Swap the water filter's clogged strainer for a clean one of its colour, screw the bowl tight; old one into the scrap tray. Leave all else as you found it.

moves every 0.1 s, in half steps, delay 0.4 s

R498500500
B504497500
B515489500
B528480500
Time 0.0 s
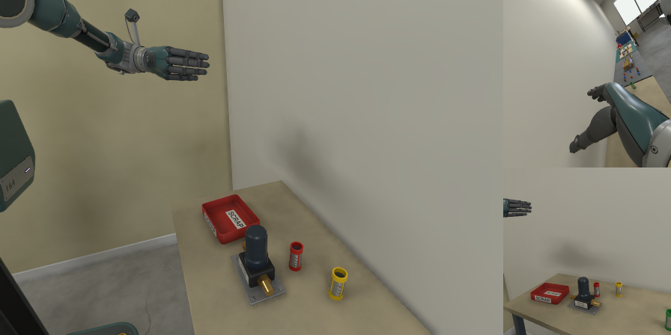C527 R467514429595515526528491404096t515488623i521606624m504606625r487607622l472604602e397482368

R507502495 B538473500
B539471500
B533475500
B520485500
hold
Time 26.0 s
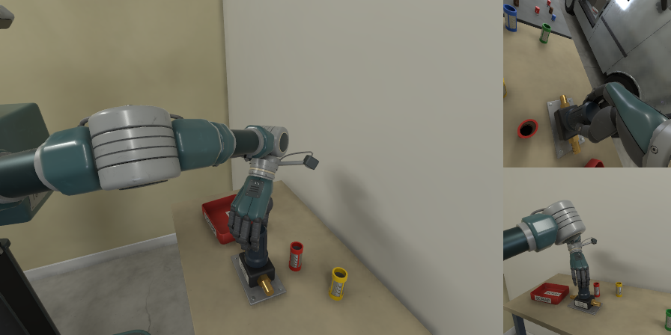C527 R502602362499600500479500402040t517520624i522574625m504575626r488568622l472570610e460529324

R494498501500384498500
R494498501502384498500
R494498501502384500500
R494498501502384500500
R494498501500386500500
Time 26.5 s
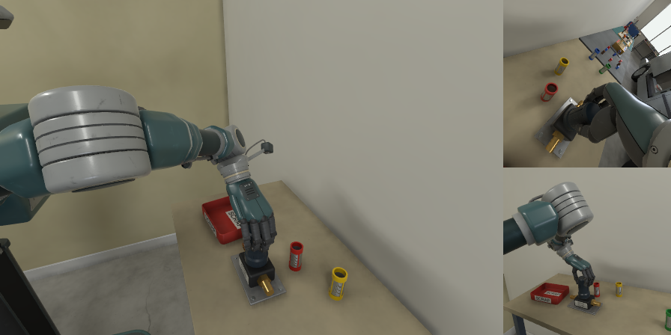C527 R502602363499600499570500429040t516520624i522574625m504575626r488568622l472570610e455523307

R494498499502396500500
R494498499502406500500
R496498499502414500500
R496498499502424500500e485534465
R496498499502440500500
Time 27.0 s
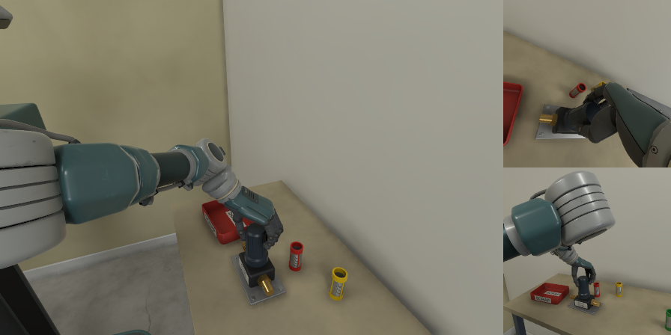C527 R501602363500600499598501519040t516520624i522574625m504575626r488568622l472570610e446527284

R498498500502466498500
R498498502
R498498502502498500500t499540485m501483494
hold
Rr500494498
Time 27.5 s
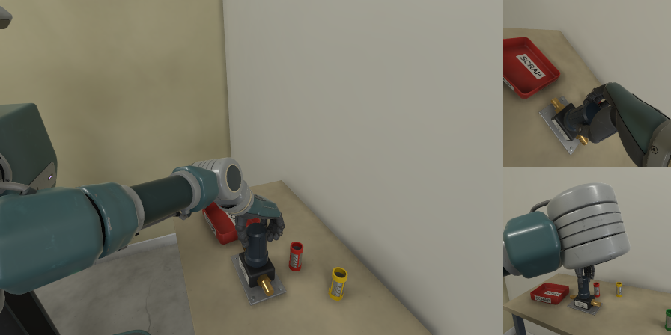C527 R501602363500600499568501573040t516520624i522574625m504575626r488568622l472570610e442533277

Rt500534489i498480495m500485496r500495499
Rt500515497i499491498m500494498r500498500
Rt501500500i500501500m500501500r500502500
R498498500500502500500t500499500r500503500l500501500
R498498500500504500500t500499500i500502500m500502500r500503500l500503500
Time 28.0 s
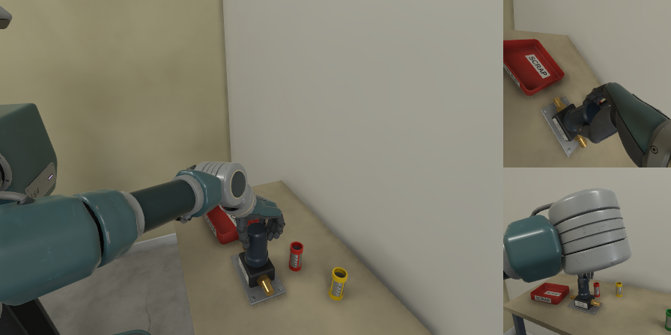C527 R501602363500600500566500575041t515519624i522574625m504575626r487567621l472570610e442533277

R498498502500508500500t499499500i500502500m500502500r500503500l500504500
R497498504500514500500t500496500i500504500m500504500r500505500l500506500
R497498504500532498500t499492500i499508500m500507500r500513500l501509500
R497500504498554498500t500495500i499506500m500504500r500511500l501508500
R497500504498578500500t500498500i499501500m500501500l500507500e517502521
R499498504500594500500t500501500m500498500
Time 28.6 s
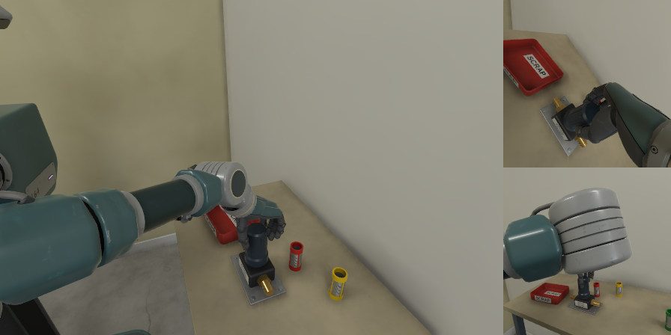C527 R501602363500600500569500573047t515516624i522577626m504579626r487571622l472574610e442532277

R499498504500604498500
R500498502500610498500
R500500502500614500500
R500500502498616500500
R500500502498616500500e538492600
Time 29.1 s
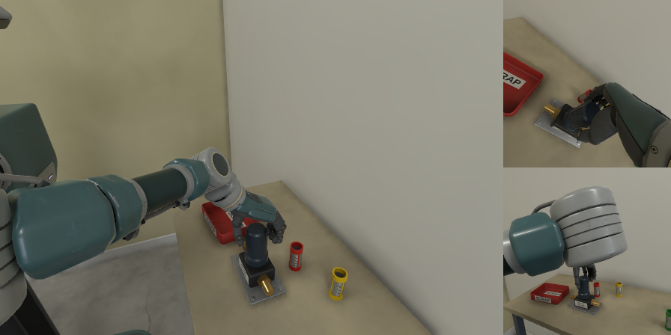C527 R501602363500600500598500522056t515511624i521582626m504582626r487582622l472585610e448531284

R498500500498614500500e530492599
R498498498498614500500
R496498499500614502500e521512582
R496500499500614502500e513504579
R496498499500614500500e510506570
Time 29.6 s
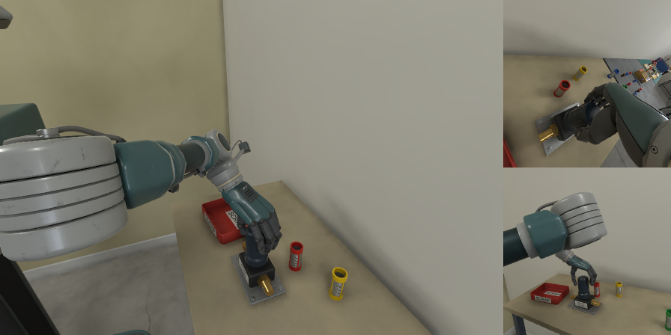C527 R502602363501600500573500431056t515511624i521582626m504582626r487582622l472585610e457529307

R496498499498614500500
R496500497500614500500e508520544
R496502497500614500500
R496498499500612498500
R494500501500612500500
